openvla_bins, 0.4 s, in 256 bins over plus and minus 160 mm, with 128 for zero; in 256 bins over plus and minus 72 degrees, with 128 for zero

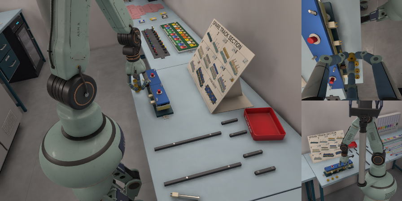R -55 -67 1018, 13 77 62, -90 -18 41, 19, tips 0 -17 146, 15 9 146, -16 9 147. Base. Camera 677, -13 -76 -63

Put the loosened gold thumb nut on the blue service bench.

118 142 169 131 152 147 0 128 128 128 129 127 129 129 128 127 128 128 128
